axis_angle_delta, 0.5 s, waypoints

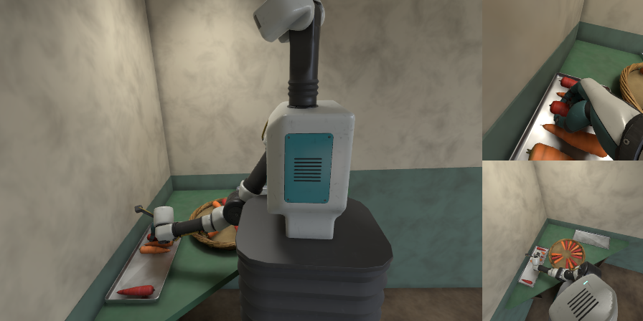R 591 -308 25, 47 4 -88, 9 -100 0, 13, tips 15 27 124, 15 67 125, 7 43 71, -10 40 63, -21 39 57. Base. Camera 45 610 717, 14 -93 -34, -99 -13 -5

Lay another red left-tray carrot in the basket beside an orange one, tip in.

position: -2.4 -1.6 6.1; rotation: 0.99 0.16 -0.03 1.1; gripper: 0.0; thumb: 0.1 1.9 -0.5; index: 0.3 -1.9 -0.6; middle: 0.0 0.0 -0.5; ring: 0.0 0.1 -0.5; little: 0.0 0.1 -0.4
base: 0.0 0.0 0.0
